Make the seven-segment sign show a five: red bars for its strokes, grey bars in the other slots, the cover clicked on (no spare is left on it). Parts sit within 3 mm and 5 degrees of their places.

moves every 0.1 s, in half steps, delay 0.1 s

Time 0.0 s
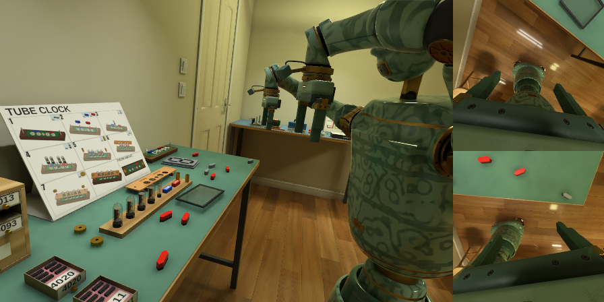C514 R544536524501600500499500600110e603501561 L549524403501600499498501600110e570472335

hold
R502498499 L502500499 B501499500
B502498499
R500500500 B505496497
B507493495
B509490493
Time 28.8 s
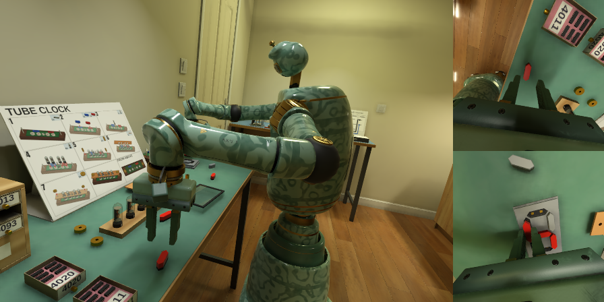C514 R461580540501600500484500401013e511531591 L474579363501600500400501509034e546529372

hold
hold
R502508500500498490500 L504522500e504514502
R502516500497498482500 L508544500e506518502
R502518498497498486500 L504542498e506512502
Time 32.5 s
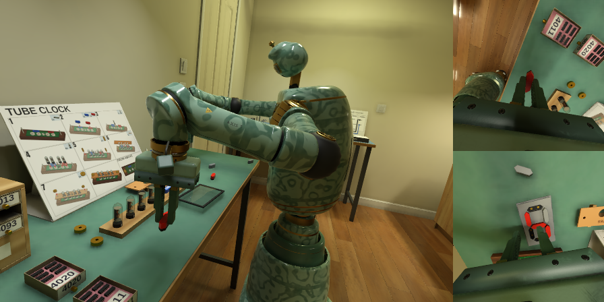C514 R461566540500600500485500401034e510522591 L475566363500600500400500509013e545527371

B500499528
B500498545
B500498554
R502498500 B500498554
B500498544
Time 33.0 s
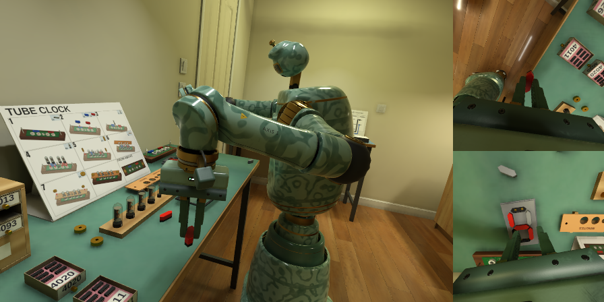C514 R457566522500600500499500400034e497522578 L495566349500600500400500496013e566527367

L500498502 B500499527
hold
hold
hold
hold
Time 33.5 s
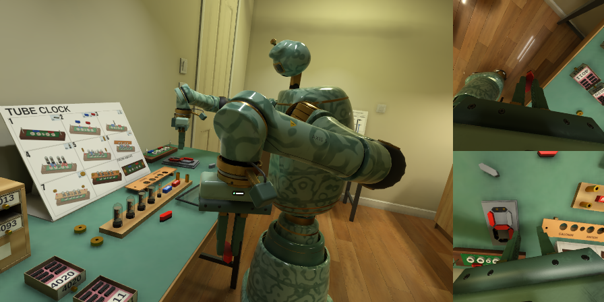C514 R455566514500600500506500400034e494522574 L506566343500600500401500489013e572527366

hold
R509500497500516500500
R517500493500530500500
R526500488500536500500
R531500485500536500500
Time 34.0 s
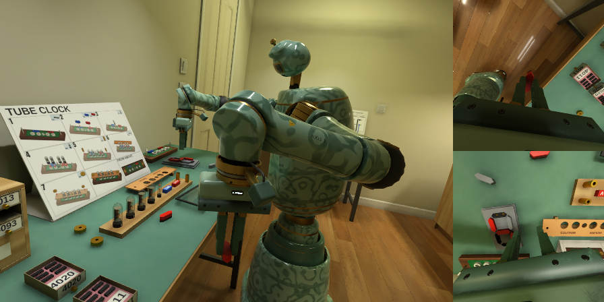C514 R459566512500600500488500401034e494520574 L506566343500600500401500489013e572527366

R535502485500536498500
R537502484500536498500
R537502482500536500500
R537500482500536500500
R537500482500536498500
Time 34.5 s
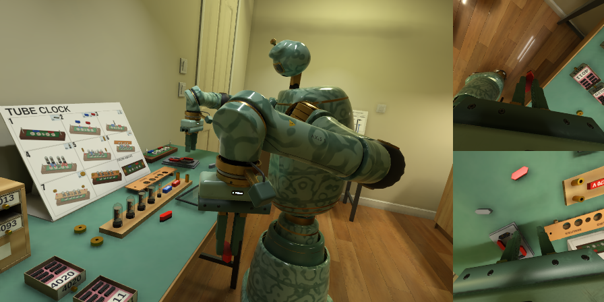C514 R468567507500600500456500410034e494516575 L506566343500600500401500489013e572527366

R537502484500536498500
R539502482500536500500
R537502484500536500500
R537500484500536498500
R537502482498536498500
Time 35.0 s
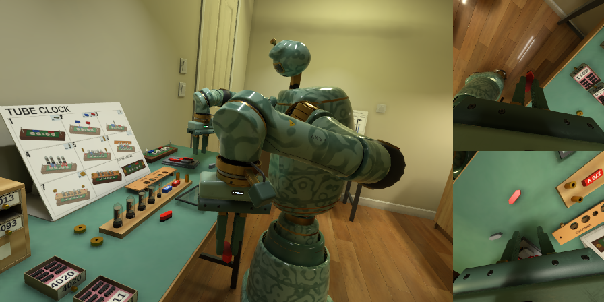C514 R477568503500600500431500428034e494512573 L506566343500600500401500489013e572527366

R537504482498536500500
R537506484500536500500
R537508484500536498500
R537512484500536498500
R533516483500536500500
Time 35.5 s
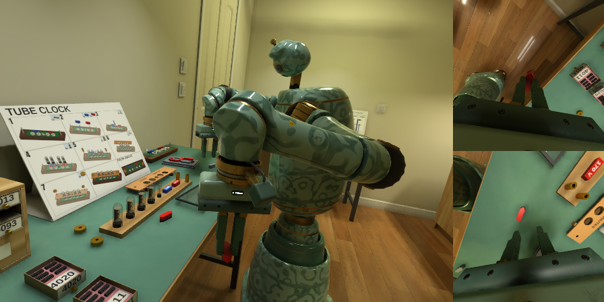C514 R486570498500600500411500455034e494508570 L506566343500600500401500489013e572527366

R531520485500536500500
R526524488500536498500
R519526493500536498500
R511524496500536500500
R507520497500536500500
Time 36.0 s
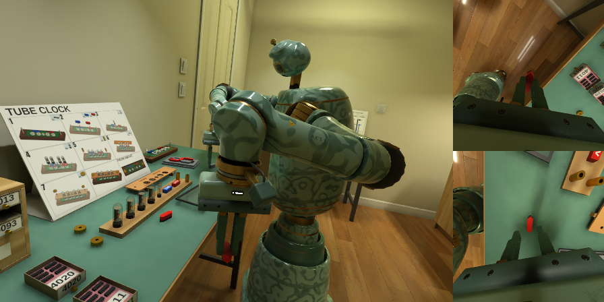C514 R493577495500600500400500491034e494506565 L506566343500600500401500489013e572527366

R504516499500536500500
R502512500500534500500
R500506502500522500500
hold
hold
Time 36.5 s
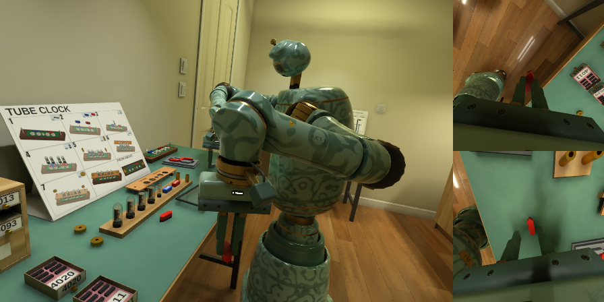C514 R493579495500600500401500514034e494505564 L506566343500600500401500489013e572527366

hold
R495518503
R491534507498502500500
R493528507
R497514504
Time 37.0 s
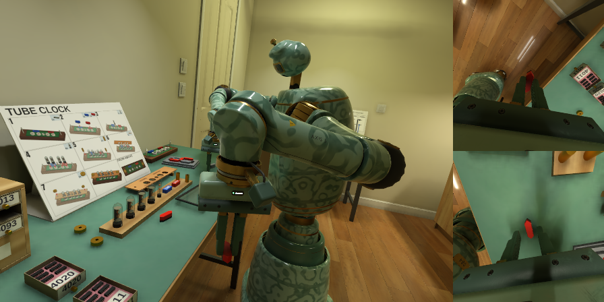C514 R492584496500600500401501515034e493509565 L505566343500600500401500489013e572527366

R502512500
R502516500
R502514500
R500508500
hold
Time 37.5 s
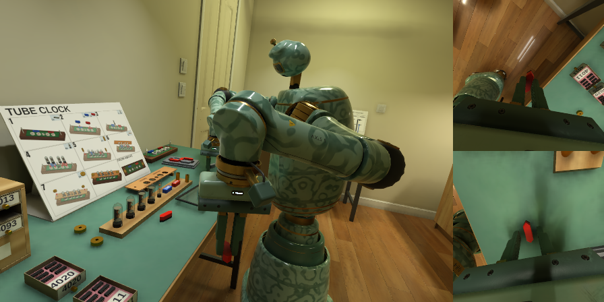C514 R492588496500600500401500515034e493511565 L506566343500600500401500489013e572527366

hold
R502500500500500500475
hold
hold
R500500500
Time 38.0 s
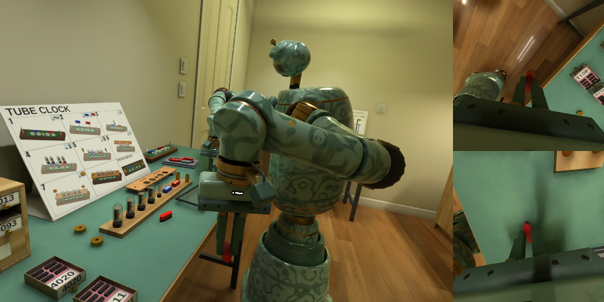C514 R492588496500600500401500515013e493511565 L506566343500600500401500489013e572527366

hold
R500500500500500500495
R500500500500500500504
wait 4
R500466502
R495432507
R476418520
R456424535502500500500
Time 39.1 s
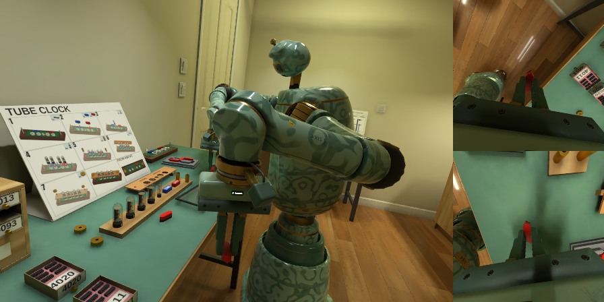C514 R490577498500600499401500515013e494504568 L506566343500600500401500489013e572527366

R435446550
R423472560
R416488567
R414496567
R414500567
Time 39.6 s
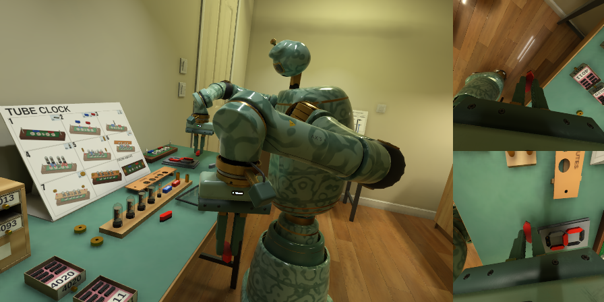C514 R470569513501600500401501515013e496503580 L506566343500600500401500489013e572527366

R414502567
R414502567
R416508565
R421522562
R430540555
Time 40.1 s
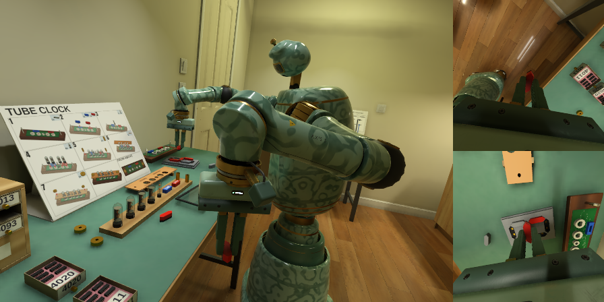C514 R447571531501600500401501515013e496510584 L506566343500600500401500489013e572527366

R454550535
R477550516
R493532503
R500510500500498502500
R502500498
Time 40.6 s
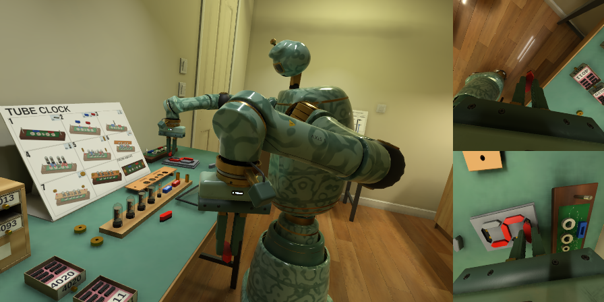C514 R441580536500600500401500514013e495517583 L506566343500600500401500489013e572527366

hold
hold
hold
R500504498489502502500
R498508498481502503500
R498512502
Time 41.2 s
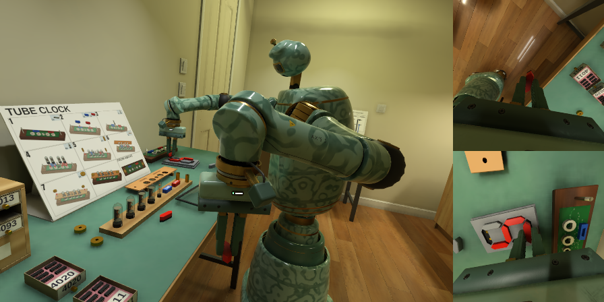C514 R441581536499600493401500515013e496519586 L506566343500600500401500489013e572527366

R502514500494500501500
R502512500
R501506504502500500500
R501508504511500498500
R500512500517500497500
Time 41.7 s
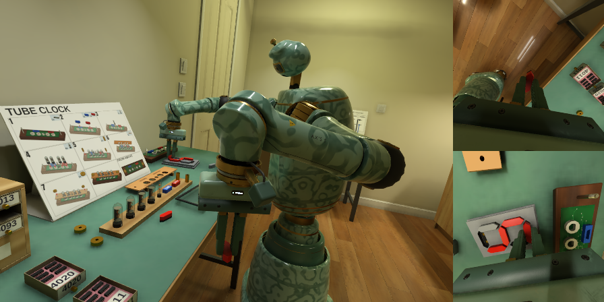C514 R441584536500600494401500515013e496520586 L506566343500600500401500489013e572527366

R500510498514500498500
hold
hold
hold
R500500500500500500511
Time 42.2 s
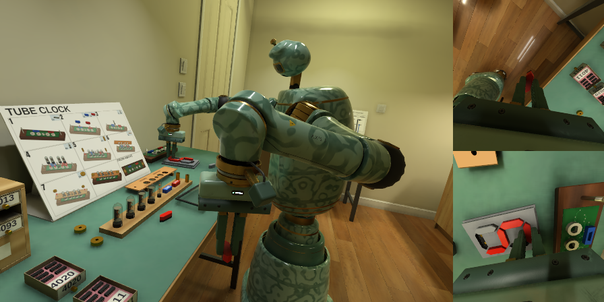C514 R441586536500600500401500515013e495520582 L506566343500600500401500489013e572527366

hold
R502494500
R504468501500502500500
R508440499500506500500
R531428495500512500500
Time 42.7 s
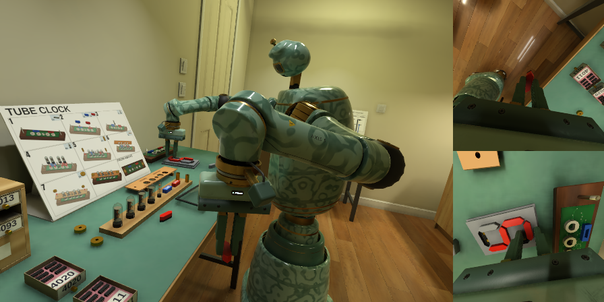C514 R441580536500600500401500517024e495517583 L505566343500600500401500489013e572527366

R558432493500516500510
R580452493500518500500
R595474491500520498500
R601490490500520498500
R603496489500520498500
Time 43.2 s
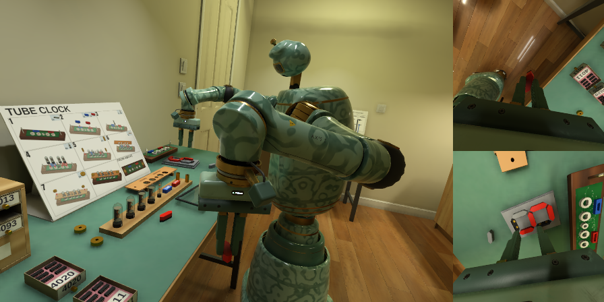C514 R462569533499600500406499533034e500505594 L506566343500600500401500489013e572527366

R603502489500520498500e518468525
R601508488500520498500
R597524490499520496500
R587538490499520496500
R558546493500520498500
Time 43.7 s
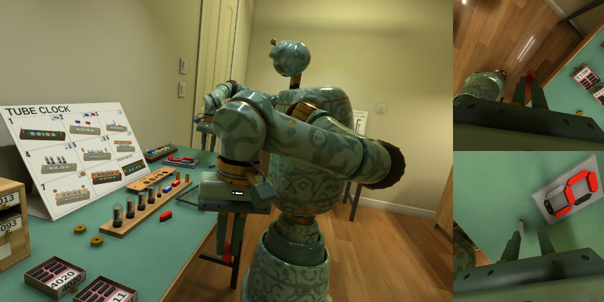C514 R487573530499600500413500550034e503501599 L506566343500600500401500489013e572527366

R527544496500518498500
R508526499500512498500
hold
R500500500
hold
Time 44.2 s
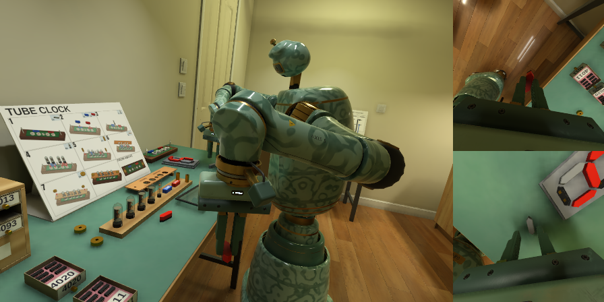C514 R490579530500600500418500558034e502503598 L506566343500600500401500489013e572527366

hold
hold
R497520504
R495538507498498502500
R497538506
R500524502500500500500
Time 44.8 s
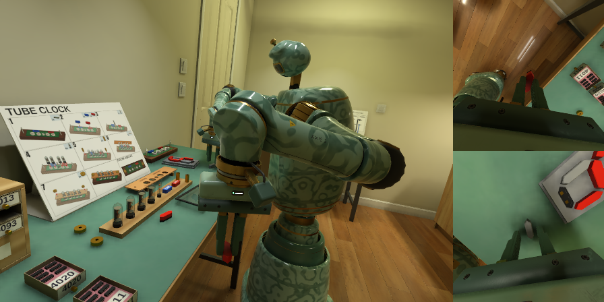C514 R489585531500600499418500557034e502508598 L505566343500600500401500489013e572527366

R502514500
R502508500
hold
hold
R500500500500500500475
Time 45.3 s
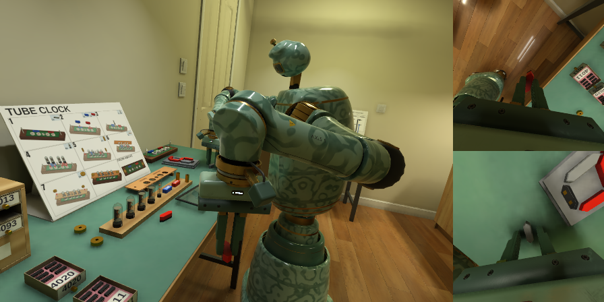C514 R489588531500600500418500557034e501509598 L506566343500600500401500489013e572527366

hold
hold
hold
hold
R502500500500500500495
R502500500500500500504
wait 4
R500480500500504500500
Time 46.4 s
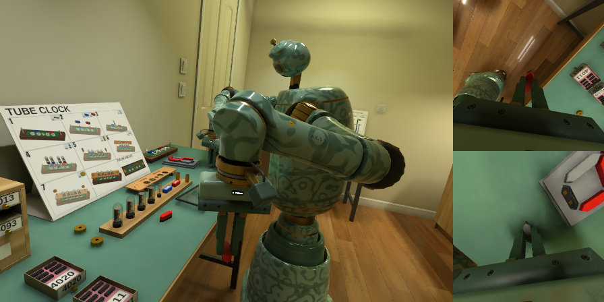C514 R489588531500600500418500557013e501509598 L506566343500600500401500489013e572527366

R500460502500510500500
R493442503500522500500
R485436504500532500500
R468440509500536500500
R453452513500536500500
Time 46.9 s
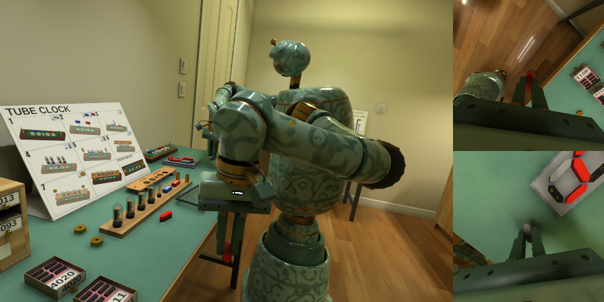C514 R487575532500600500430500571013e504499599 L506566343500600500401500489013e572527366

R441466515500536500500
R434480518500536500500
R430490517500534500500
R430496517500534500500
R430500519502536500500
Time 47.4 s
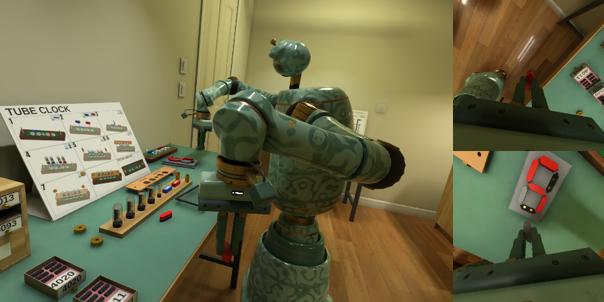C514 R470569536500600500456501590013e504496597 L506566343500600500401500489013e572527366

R430504519502536502500
R430512517500536502500
R435518516500536502500
R447532514500536502500
R462540510500536502500
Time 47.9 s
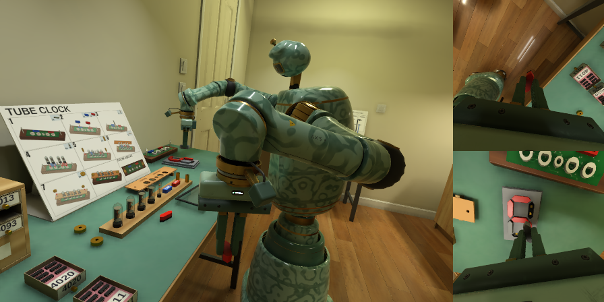C514 R452572540500600500489500599013e500500591 L505566343500600500401500489013e572527366

R479540507500536500500
R491530503500534500500
R500518500500520500500
hold
hold
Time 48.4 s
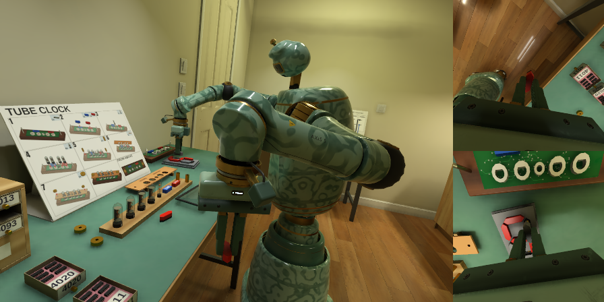C514 R448580542500600500515500599013e498504589 L506566343500600500401500489013e572527366

hold
R500504500502502511500
R500510500503502519500
R500514500502500514500
R502516500
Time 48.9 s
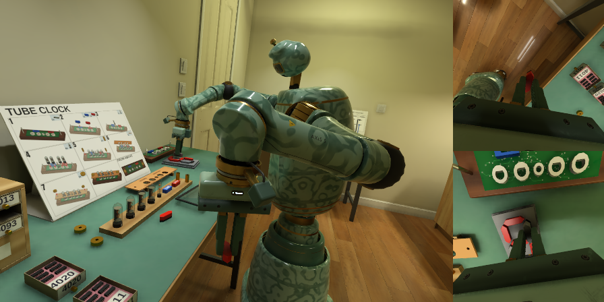C514 R448582542491600502515500599013e499503590 L506566343500600500401500489013e572527366

R504514499
R504508499
R502508500497502491500
R500512500497502481500
R500510500498500486500
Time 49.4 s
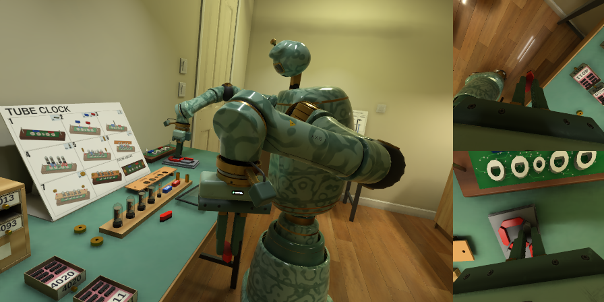C514 R448585542498600500516500599013e498506589 L506566343500600500401500489013e572527366

hold
R502498500
hold
R500500500498500500511
hold
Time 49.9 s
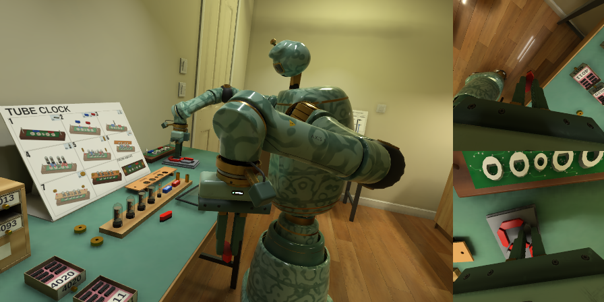C514 R448586541500600500516500599022e498507588 L505566343500600500401500489013e572527366

R502498500500500500500
hold
R500494500 L499500504500502500500
R500470502 L496500522500516500500
R503440505 L493498543500530500500
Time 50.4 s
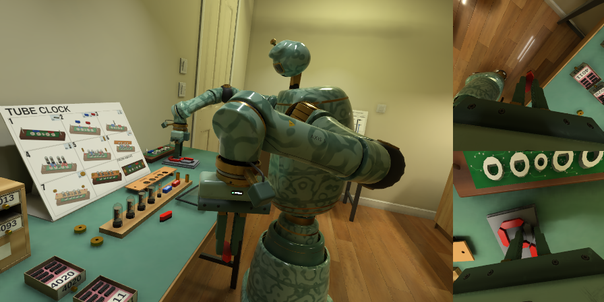C514 R448585541500600500516500599024e498507588 L505566344500600500400500491013e572527366

R512418514 L490498563500536500500
R524412524500500500510e526440527 L488500575500538500500e498504500
R540426541 L485500579500538500500e494504499
R556448556 L485500579500538500500e490500498
R566472568 L485500581502538500500e486498498
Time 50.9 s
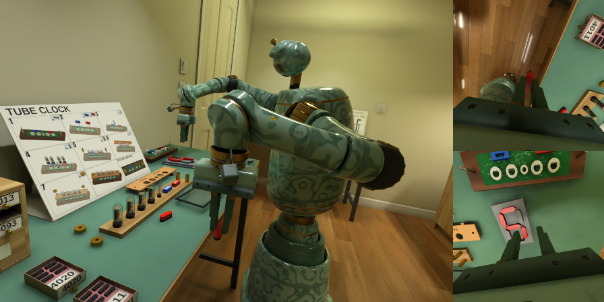C514 R456564550499600499516501599034e506492599 L501567364500600499404500528013e572527366

R569488572502500498500 L485498581502538500500e482496497
R571496573 L485500579500538500500e478492496
R571498573 L485500579500538500500e470490497
R571500573 L485500579500538500500e466486496
R570502570500500500500 L485500581502538500500e462486498
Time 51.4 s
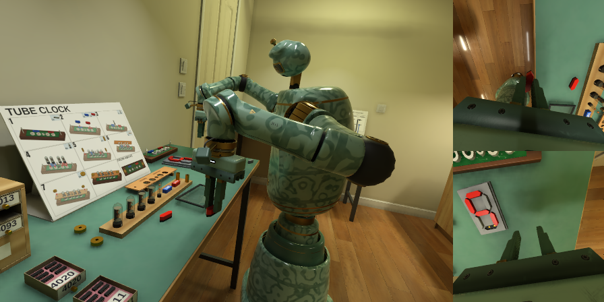C514 R474562568499600500516500599034e523491619 L497567385500600499420500560013e565525365

R557502558 L485500579502538500500e458486499
R540500541 L485498579500538500500
R521500522 L485500579500538500500
L485502579500538500500
R502500500 L483500578502538500500
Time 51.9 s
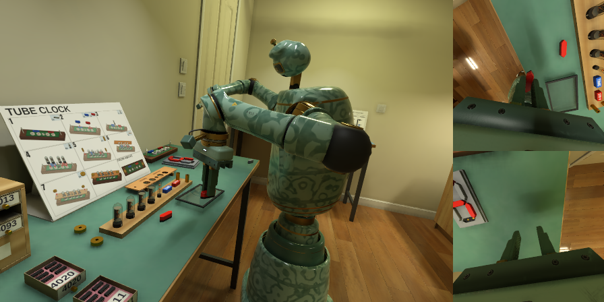C514 R483562577499600500516500599034e534494628 L493567404500600499443501582013e555520365

L483500578502538500500
L485500579500538500500
L485500579500538500500
L485498579502538500500e429466525
L485498579502536500500
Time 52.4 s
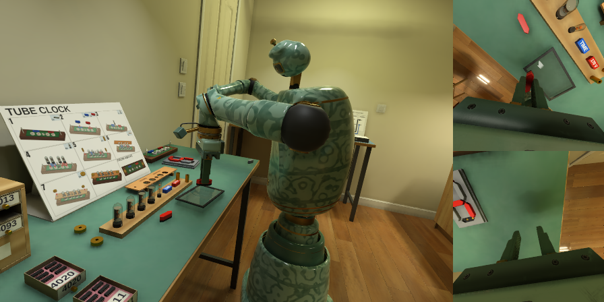C514 R483563577500600500516500599034e533493628 L488568427501600500478501598013e532511370

L485498579500536502500
L485500579500538502500
L483500578502538500500
L483500578502538500500
L485500579502538500500
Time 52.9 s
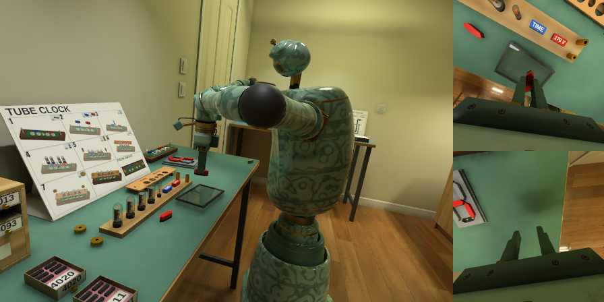C514 R483563577500600500516500599034e533493628 L484568448500600499513501599013e513505383

L485498579502538500500
L485500579500538500500
L485500579500538502500
L485500579502538502500
L485498579502538500500
